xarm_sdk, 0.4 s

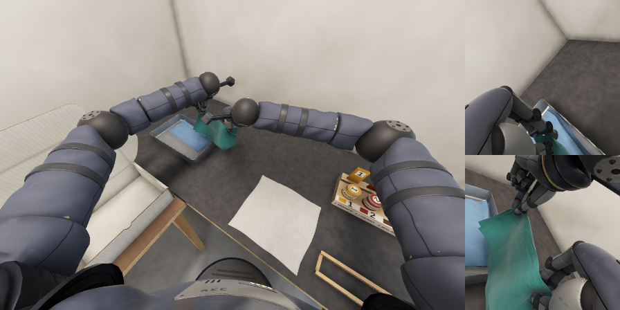R 603 64 1027, 18 8 -98, 93 31 20, 0, tips 17 42 123, 24 55 125, 6 53 124, -10 43 56, -22 42 51. L 722 202 1027, 12 12 -99, -76 -63 -17, 0, tips 14 -38 124, 25 -48 125, 6 -50 125, -10 -43 56, -22 -42 51. Base. Head 5 50. Camera 127 7 1437, 64 6 -77, 9 -100 0
right.set_servo_cartesian([602.9, 63.9, 1027.3, 168.7, -1.0, 108.4])
right.set_gripper_position(0)
right.move_thumb(16.8, 42.2, 122.7)
right.move_index(23.8, 55.0, 124.8)
right.move_middle(6.0, 53.2, 124.1)
right.move_ring(-10.4, 43.1, 55.7)
right.move_little(-21.8, 41.6, 50.8)
left.set_servo_cartesian([721.9, 202.1, 1026.9, -170.5, 1.0, -50.2])
left.set_gripper_position(0)
left.move_thumb(14.3, -38.4, 124.4)
left.move_index(25.1, -48.4, 125.0)
left.move_middle(6.2, -50.1, 125.1)
left.move_ring(-10.2, -43.0, 56.2)
left.move_little(-21.9, -41.8, 51.1)
base.move(0.0, 0.0, 0.0)
head.move(4.9, 49.9)

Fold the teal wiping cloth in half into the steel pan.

right.set_servo_cartesian([606.0, 121.4, 1027.0, 165.4, -0.8, 116.0])
right.move_thumb(17.1, 55.7, 117.2)
right.move_index(22.0, 47.1, 121.7)
right.move_middle(5.7, 48.3, 121.6)
right.move_ring(-10.7, 43.4, 55.5)
right.move_little(-21.3, 41.6, 50.7)
left.set_servo_cartesian([726.3, 260.0, 1026.6, -168.2, 1.0, -40.7])
left.move_thumb(17.5, -58.0, 116.9)
left.move_index(21.3, -39.7, 121.3)
left.move_middle(5.3, -41.3, 120.1)
left.move_ring(-10.4, -43.3, 56.0)
left.move_little(-21.4, -41.6, 51.3)
base.move(0.1, 0.0, 0.0)
head.move(5.0, 49.9)
